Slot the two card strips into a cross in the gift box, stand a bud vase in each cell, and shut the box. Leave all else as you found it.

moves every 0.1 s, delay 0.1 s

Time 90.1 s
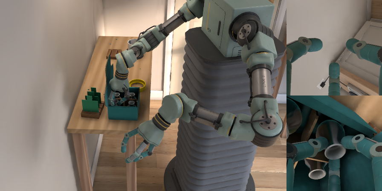C536 R469744571478598501403478506024t500481646i518510646m482510646e511693634 L491709450436573476569569522040t500528646i524486646m476486646e595668441

R499499501t500498500i502501500m498501500
Rt500497500i502501500m498501500
hold
hold
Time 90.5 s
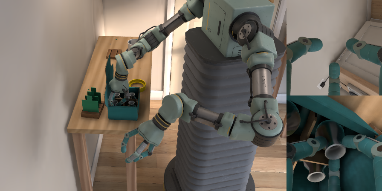C536 R469745571478598501403478506029t500478646i520511646m480511646e511693634 L491709450436573476569569522040t500528646i524486646m476486646e595668441

hold
R502492501 L499498508499504498500t500496500i497502500m503502500
R504484501e498498499 L496498515498509494500i496502500m504502500
R507474503498500500500m499500500 L492497525496516491500t500496500
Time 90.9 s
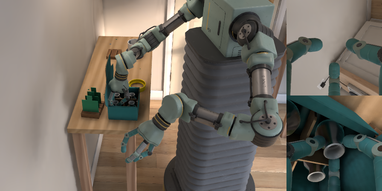C536 R469744571478598501403478506031t500477646i521511646m480511647e511693634 L491709451436573477570568521039t500527646i524486646m476486646e595668441

R510468507495499499500t500503500i496499500m503498500 L489497532495522488500t500496500i496502500m504502500
R513459517488499499500t500502500i497499499m503498499 L487497538494527487500t500496500i496502500m504502500
R516454527482498499500t500505498i492496497m508496497 L486496541493529487500t500499500i499501500m501501500
R518451533479498501500t500499500i499500500m501500500 L486496542492529489500t500492497i490506496m510506496
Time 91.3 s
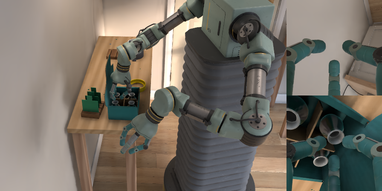C536 R472733573479598494402479507027t500479646i519511646m481510646e510691641 L487709461442581488581558498028t500522646i519489646m481489646e586669443

R519449534479498503500t500502499i497498499m503498499e515494559 L486495544491529491500t500498500i498501500m502501500
R517449534481498504500t500500502i501501502m498501502 L486496544489530494500t500492497i490505496m510505496
R513450535483498503500t500501500i499499500m501499500 L485496544488530496500t500503502i503498502m497498502
R505453537481497498500t500500501i501501501m499501501 L485497543486529498500
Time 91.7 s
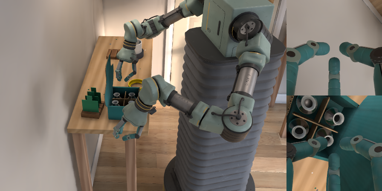C536 R478715585476592469403478510021t500481646i515509645m485509645e515688663 L481708478450587499580545460016t500517645i513492645m486492645e573669447

R498456538476495493500e524486549 L485496543486529500500t500504502
R489461538472494490500e527494540 L485496544489529501500
R481465535470494490500e524500526 L485495543494530499500
R471472527470495493500e514506509 L485496540500531496500
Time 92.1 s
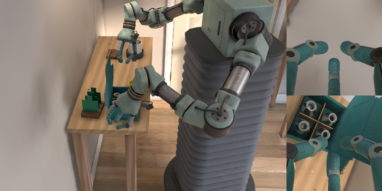C536 R478698597484580443401487510022t500480646i516510646m484509646e523683682 L475707494452587503558535426022t500519647i516490646m484490646e561671453

R465478517472496495500e503510493 L485495536505531494500
R468487505478497497500 L486497534509530493500
R477492497484498498500 L486496532512529494500
R488496495 L488497532514529495500
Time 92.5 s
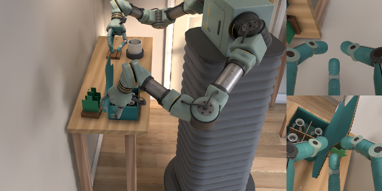C536 R466689605494556418400499507022t500481646i516510646m484509646e526686683 L469706509463590524528535410023t500519647i517490646m483490646e551670460

R497497497497500500500 L489497532514529497500
R501498499 L489498532515529499500
L489499533515529501500
L489500534516528503500
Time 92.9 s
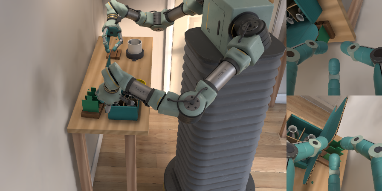C536 R463688603495550414400500506022t500481646i516510646m484509646e525687680 L465706522482585550496550414023t500519647i517490646m483490646e541670469

L489502534515528506500
L491504532514526509500
L493505529513523511500
L496504522510517510500
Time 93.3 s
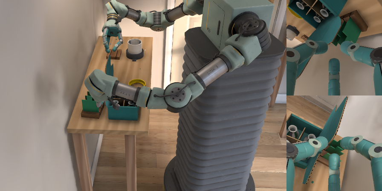C536 R463688603495550414400500506022t500481646i516510646m484509646e525687680 L460706535499572569464564432023t500519647i517490646m483490646e531670484

L499503514507511508500
L501501506504506504500
L502500502
hold
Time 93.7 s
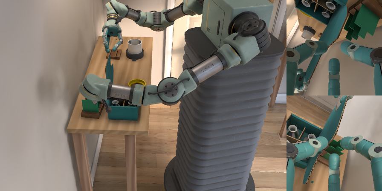C536 R463688603495550414400500506022t500481646i516510646m484509646e525687680 L459708542505564576447567447023t500519647i517490646m483490646e527671492

hold
hold
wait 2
R502498498 L503498497
hold
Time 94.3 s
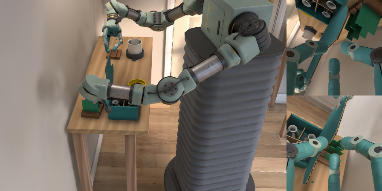C536 R463688603495550414400500506022t500481646i516510646m484509646e525687680 L459708542505564577447567448023t500519647i517490646m483490646e527671493

hold
hold
hold
R501502494
R500506488
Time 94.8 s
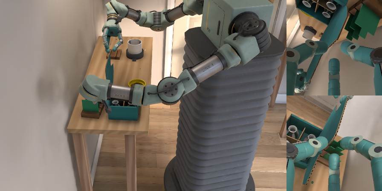C536 R463688603495550414400500506022t500481646i516510646m484509646e525687680 L459708541505564577447567448023t500519647i517490646m483490646e527671492

R500509482 L502498500500500501500
R500509481t500504500i497498500m503498500
R500507483500501500500t500505500m504498500
R500506486t500505500i496497500m504498500
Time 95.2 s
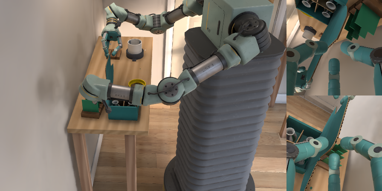C536 R462692597495550414400500506019t500483647i515509646m485509646e524689676 L459708541505564576446566448023t500519647i517490646m483490646e527671492

R501503491t500505500i496497500m504498500
R502500496500500500500t500505500i496498500m504498500
Rt500505500i496498500m504497500
Rt500505500i496498500m504497500
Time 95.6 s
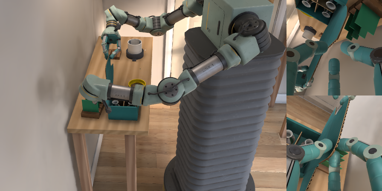C536 R462693594494550414400500507008t500489647i511506647m489506647e524691674 L459708541505564576446566448023t500519647i517490646m483490646e527671492

Rt500499500i498498500m505497500
Rt500499499i500500499m505497499
R501499499t500504498i498498498m503498498
Rt500509497i493495496m507495495
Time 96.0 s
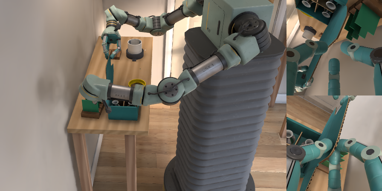C536 R462693594495550414400500507005t500488647i509506646m493505647e524691674 L459708541505564576446566448023t500519647i517490646m483490646e527671492

Rt500513495i488493493m511493492
Rt500513494i486491492m513491491
hold
R503498500500499503500i488491493
R506499500500499508500e505508495
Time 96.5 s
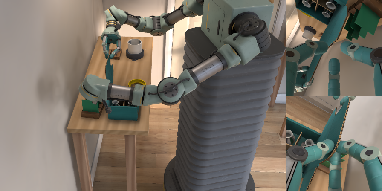C536 R462693594495550414400500506001t500491647i506505646m494505646e524691674 L459708541505564576446566448023t500519647i517490646m483490646e527671492

R510499499501498514500e510513495
R513500499502498518500
R515501499502497523500
R516503499503497526500
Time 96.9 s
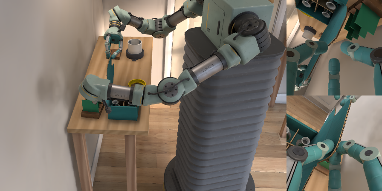C536 R464693594489549414401485504000t500491647i506505646m494505646e528695674 L459708541505564576446566448023t500519647i517490646m483490646e527671492

R516505498503497529500e527526490
R516507498504497529500e530528486
R516510499504497530500i490489492e532529483
R515512499505497530500e534528481
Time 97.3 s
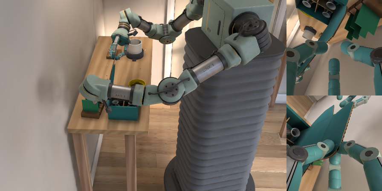C536 R470694594475546414412452500001t500492647i505507646m494505646e538704672 L459708541505564577446566448023t500519647i517490646m483490646e527671492

R513515499506498529500e536528477
R511517499506498529500i490487491
R510517499506498529500
R509517499506498529500
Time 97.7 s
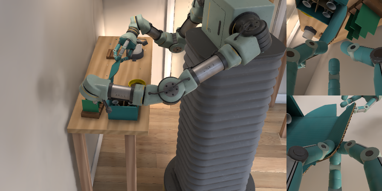C536 R474698593462538416437423494000t500492647i506507646m494505646e551714665 L459708541505564577446566448023t500519647i517490646m483490646e527671493

R508516499506499530500e539520467
R507517499505499530500i489491492e538518465
R505518499505500530500e536514465
R503518499506500529500e531511468
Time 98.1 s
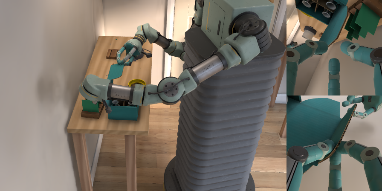C536 R477703593451527417470405487000t500492647i506506646m494505646e566721654 L459708541505564577446566448023t500519647i517490646m483490646e527671493

R502518499506500529500e526508470
R500518499506500528500 L501499500
R499516499505501525500
R498513499504501521500
